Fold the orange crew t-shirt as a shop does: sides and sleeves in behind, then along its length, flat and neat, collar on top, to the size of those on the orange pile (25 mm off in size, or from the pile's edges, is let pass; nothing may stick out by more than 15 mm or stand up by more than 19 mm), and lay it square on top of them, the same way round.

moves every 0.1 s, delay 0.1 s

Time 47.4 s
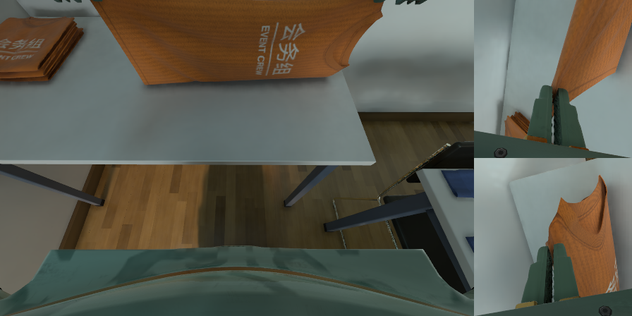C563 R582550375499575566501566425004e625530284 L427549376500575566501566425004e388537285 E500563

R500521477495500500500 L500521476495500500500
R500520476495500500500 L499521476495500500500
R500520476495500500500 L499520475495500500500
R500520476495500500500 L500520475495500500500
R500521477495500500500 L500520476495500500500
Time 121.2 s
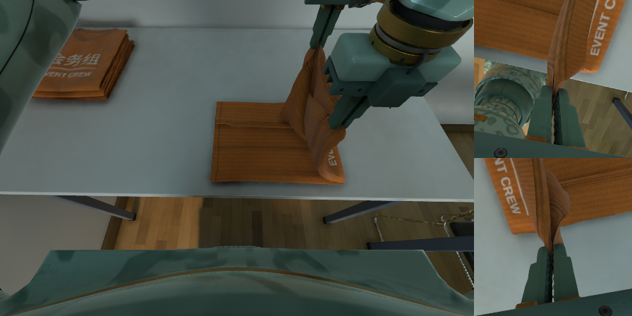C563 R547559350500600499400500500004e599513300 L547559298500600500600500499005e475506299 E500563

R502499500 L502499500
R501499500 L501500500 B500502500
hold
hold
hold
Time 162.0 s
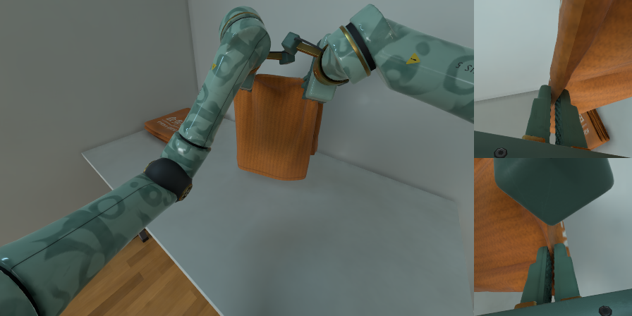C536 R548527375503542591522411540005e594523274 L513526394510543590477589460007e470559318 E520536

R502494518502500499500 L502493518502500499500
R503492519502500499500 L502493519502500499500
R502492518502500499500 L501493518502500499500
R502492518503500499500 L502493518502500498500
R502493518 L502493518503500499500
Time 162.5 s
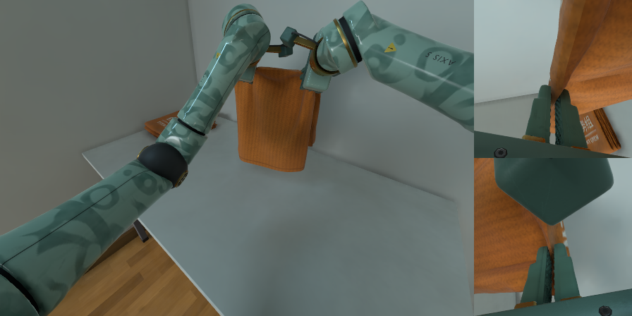C536 R549524385503539592520410538005e586523277 L514523404510541591479590462007e469552320 E520536

R502493518502500499500 L502492518503500499500
R502492517502500499500 L501493517502500499500
R501494510 L501495510
R500497503 L500497503
R500498499501500500500
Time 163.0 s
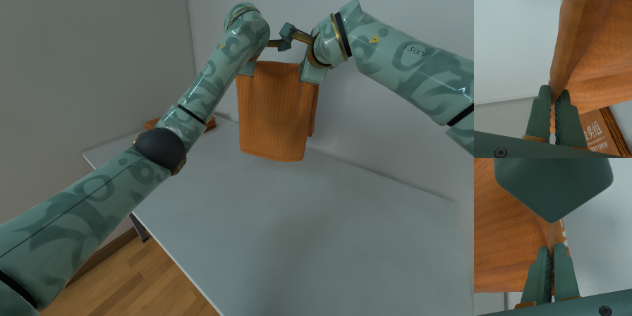C536 R550522392503538593520409536005e578523279 L514521411511538592480591464007e469546320 E520536

hold
hold
hold
B501502500
B502506499
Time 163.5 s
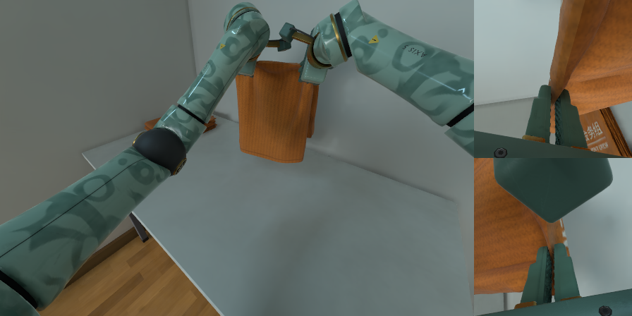C536 R550522392503537593520409536005e578523279 L514521411511538592480591464007e469546321 E520536

B504509498
B505512498
B506516498
B508520497
B509522496
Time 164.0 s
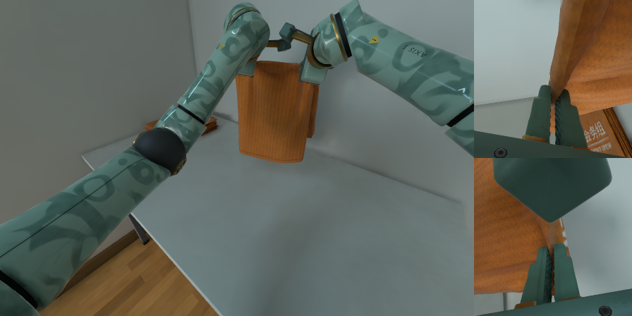C536 R550521392503537593520409536005e578523279 L514520411511538592480591464007e469546321 E520536

B510525496
B511528495
B513531495
B514534495
B515536494
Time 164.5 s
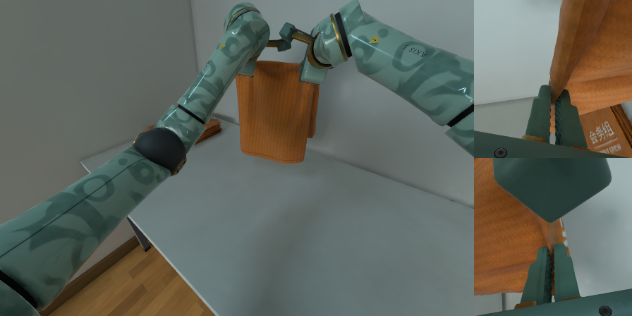C536 R550521392503537593520409536005e578523279 L514521411511538592480591464007e469546321 E520536

B515538493
B516541493
B517543493
B518545493
B519546492
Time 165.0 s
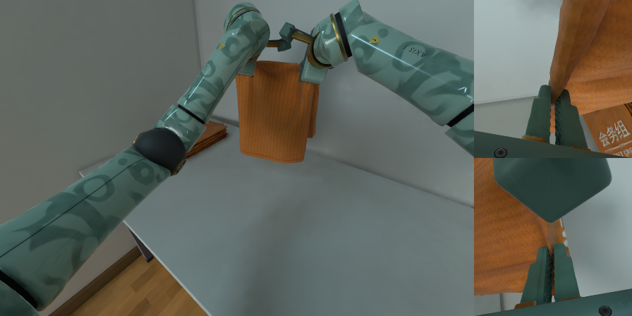C536 R550522392503537593520409536005e578523279 L514521411511538592480591464007e469546321 E520536

B520547492
B520549492
L500499499 B520550492
B520550492
B520551491
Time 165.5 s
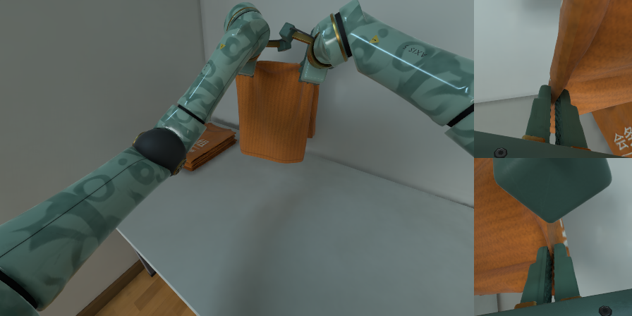C536 R550522392503537593520409536005e578523279 L514521411511538592480591464007e469546320 E520536

B521551491
B521551491
B521551492
B521551492
B520550492
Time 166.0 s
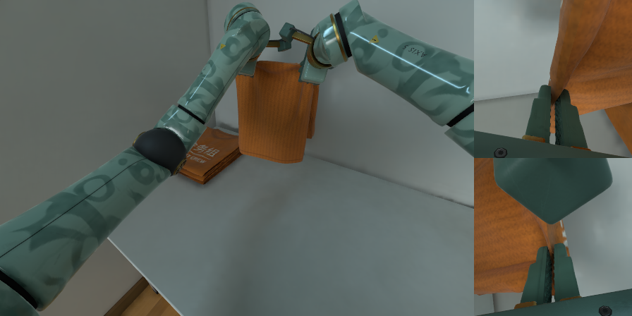C536 R550522392503537593520409536005e578523279 L514521411511538592480591464007e469546320 E520536

B520550492
B520549492
B519547492
B518546492
B518544492
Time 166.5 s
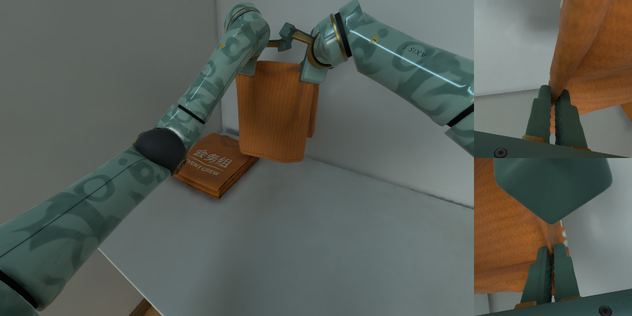C536 R550522392503537593520409536005e578523279 L514521411511538592480591464007e469546320 E520536

B518542493
B516540494
B515538494
B514536494
B514534494
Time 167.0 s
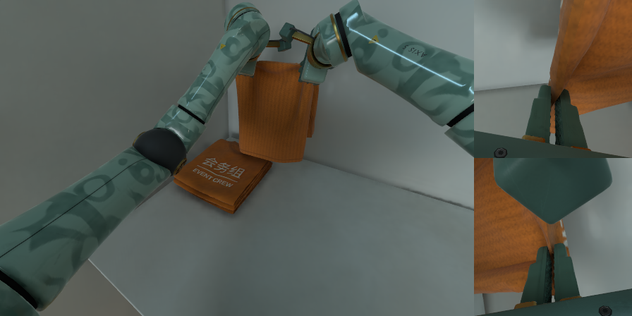C536 R550521392503537593520409536005e578523279 L514521411511538592480591464007e469546321 E520536

B513531495
B511528495
B510524496
B509521496
B507519497
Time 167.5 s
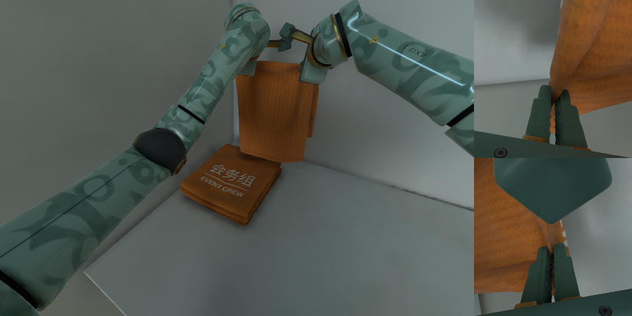C536 R550521392503537593520409536005e578523279 L514521411511538592480591464007e469546321 E520536

B506516498
B505512498
B503508498
B502505499
hold
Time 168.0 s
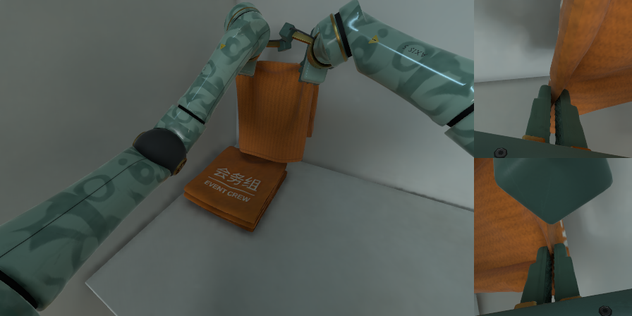C536 R550522392503537593520409536005e578523279 L514521411511538592480591464007e469546320 E520536

hold
hold
hold
hold
hold
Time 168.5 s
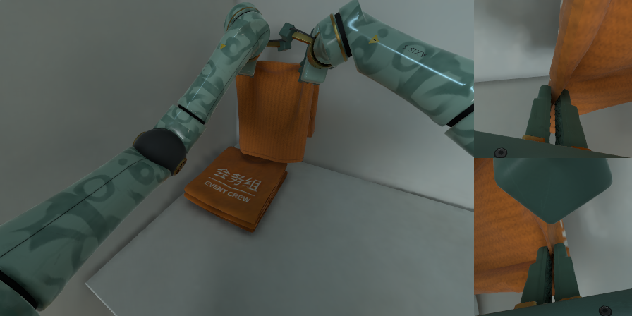C536 R550522392503537593520409536005e578523279 L514521411511538592480591464007e469546321 E520536

hold
hold
hold
hold
hold
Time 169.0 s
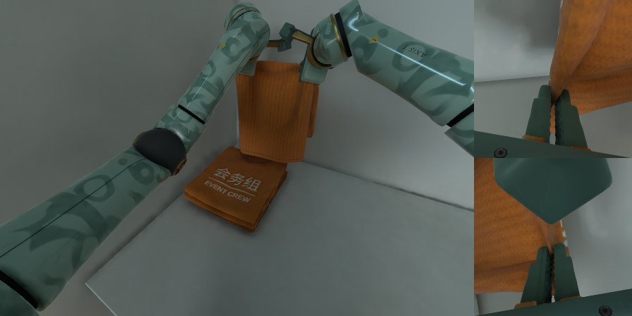C536 R550522392503537593520409536005e578523279 L514521411511538592480591464007e469546320 E520536

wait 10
R502499497 L502499497 B501502500
R506499494 L506499495 B502505501
R509499492 L509499493 B503508502
R510500491500501500500 L511499491500501500500 B505510503
R512499489 L513499489 B506512503
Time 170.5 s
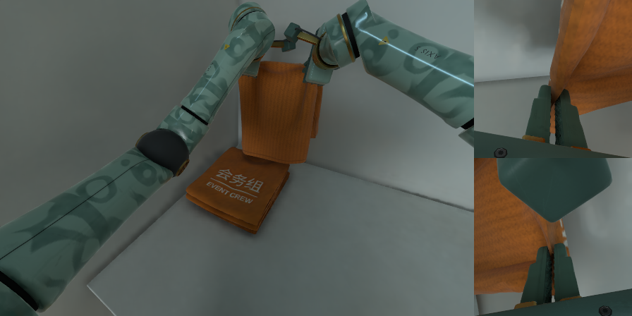C536 R553521390504537593520409536005e584524278 L518520408511538592480591464007e471547320 E520536

R513500489 L513500490 B505512503
R513499490 L513499490 B505512503
R511498490 L511497490 B505510503
R507499493500501500500 L507498493500501500500 B503507502
R504500496 L504500496 B502504501
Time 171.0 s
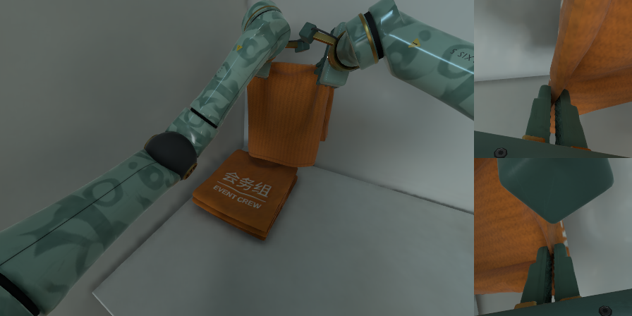C536 R559522385505538593520409536005e592524274 L524521404512539591480591464007e475547318 E520536

L502498497
hold
hold
L500499499501500500500
hold
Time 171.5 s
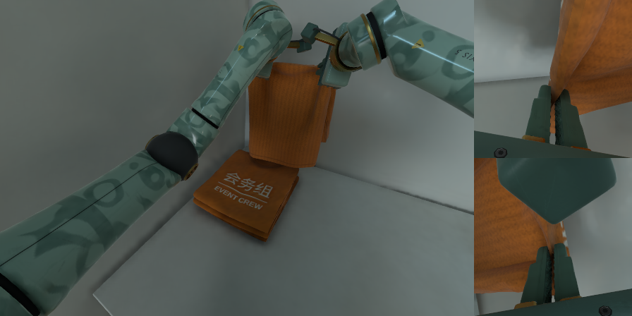C536 R559522385505538593520409536005e592524275 L524521404512538592480591465007e475547318 E520536

L499499499
hold
hold
hold
hold
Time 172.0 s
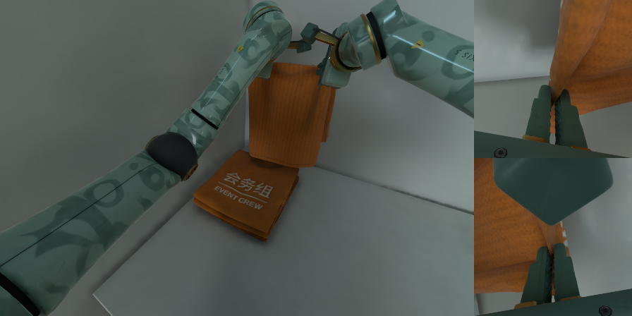C536 R559522385505537593520409536005e592524275 L524521404512538592480591465007e475547319 E520536

hold
R499499503502499500500 L499500503501500499500
R499499508503499499500 L498501508502500498500
R498501510503499499500 L497501510503500498500
R498501510503499498500e493500503 L497500510503500498500
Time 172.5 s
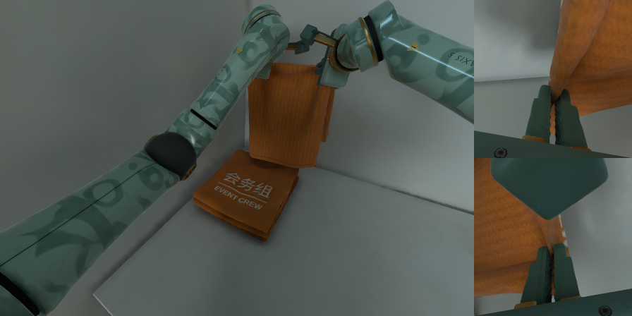C536 R559522388504535594519408534005e590525276 L524521406513536592482592467007e474547319 E520536

R498500510504500498500e492498503 L497500510503500499500
R498499509e491498503 L498500510503500499500
R498501510503500499500 L498501510503500499500
R499500510503500498500 L498501510503500498500
R498500510504500498500 L498500510503500498500
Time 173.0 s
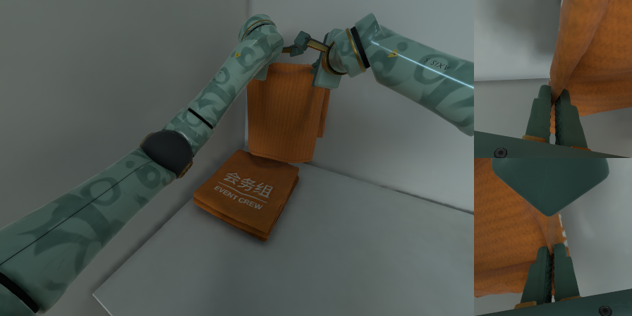C536 R558523393505530595516406529005e585525277 L523522412514531594484594471007e472547319 E520536

R498499509504501499500 L498500509503500498500
R497500510503501499500 L498500510503500499500
R498500510503500498500 L498501510503501499500
R497500510503500498500 L498500510503501498500
R498500510503500498500 L498500510503500498500
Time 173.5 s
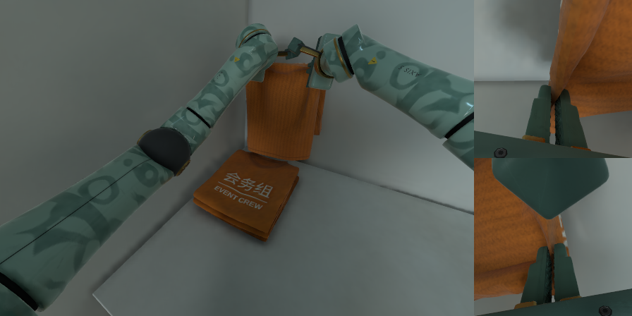C536 R557523399506525597514404524005e578527280 L522523418515526595486596476007e471546320 E520536

R498501510503500499500e484498503 L498500509503500498500
R498500509503500499500 L498500508503500499500
R499498505 L498500505
hold
R500499499501501500500
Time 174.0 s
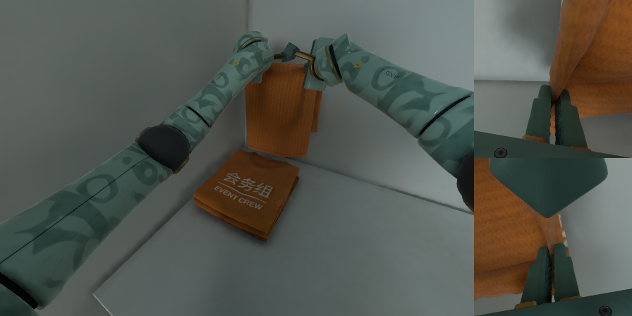C536 R556524403506522597512403521005e572527281 L521523422515523596488597479007e471544320 E520536

hold
hold
hold
hold
hold
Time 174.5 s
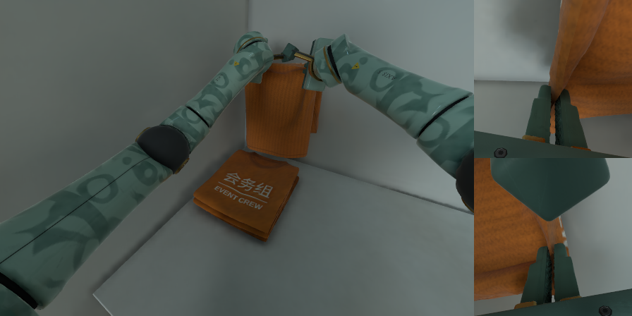C536 R556524403507522597512403521005e572527281 L521523422515523596488597479007e471545320 E520536

hold
hold
hold
hold
hold
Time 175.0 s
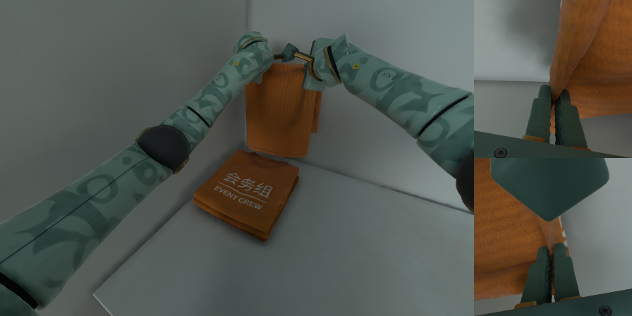C536 R556524403507522597512403521005e572527281 L521523422515523596488597479007e471545320 E520536

hold
hold
hold
hold
hold
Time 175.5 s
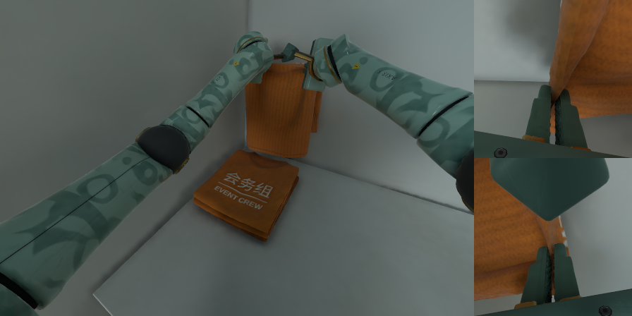C536 R556524403507522597512403521005e572527281 L521523422515523596488597479007e471545320 E520536

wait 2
R499501499 L499500500
R498503499500499499500 L499502500
R498505499 L498503500500501500500
R498505499499500500500 L497503499499501500500
R497505499 L497502499
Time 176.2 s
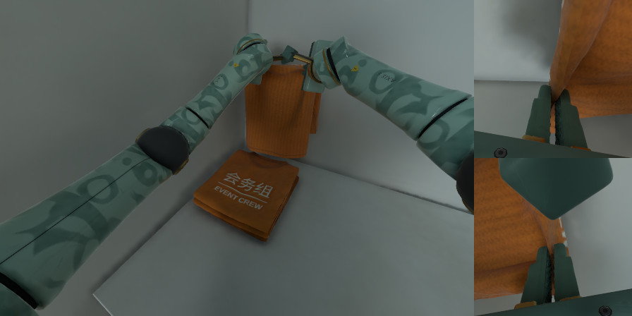C536 R556526403506522597511403521005e573528281 L521525422516523596488597479007e470546320 E520536

R496505499499500501500 L497502498
R497506496 L497503496499500501500
R497507494499500501500 L496506494
R496507492499500501500 L495507492499500501500
R496507492499500501500 L495507492
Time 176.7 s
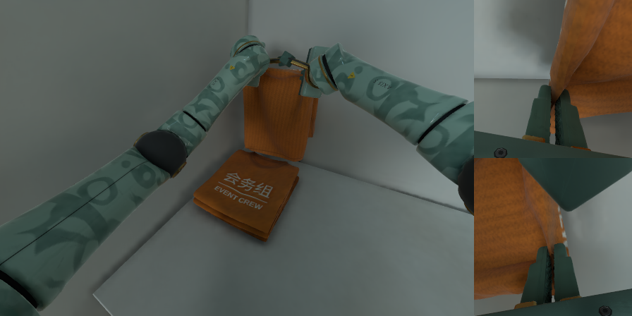C536 R554529402506525597513404524005e575529281 L519527421516525595487596477007e468549321 E520536

R495506492499500501500 L496507492499500501500
R496507492498500501500 L496507492498499501500
R496507492 L495507492
R496507492499500501500 L495506493499500501500
R495508491498500501500 L495508492498500501500
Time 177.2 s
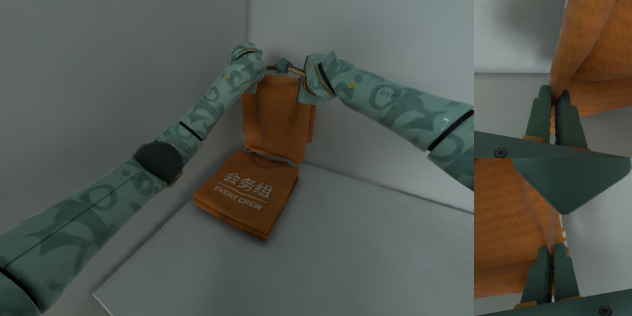C536 R552533398506527596514405526005e580530280 L517531417515528595485596474007e465555320 E520536

R494509490498500501500 L495509490498500501500
R494510489498500501500 L495510489498500501500
R495510489498500501500 L494510489498500501500
R494510489498500501500 L494510489498500501500
R494510490498500501500 L494509489498500501500
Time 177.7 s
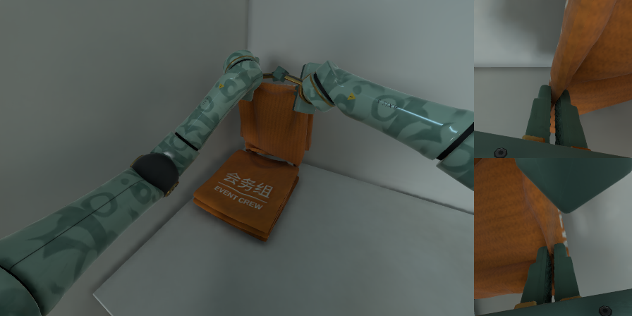C536 R549539393505531595516406530005e585532279 L514537412514532594484594471007e462562320 E520536

R494510490498499501500 L494509490498500501500
R494509489498499501500 L494509490498500502500
R495509489498500502500e506499498 L494510489498500502500
R495510489498500502500 L494510489498499501500
R494510489498500501500 L494510489498499501500
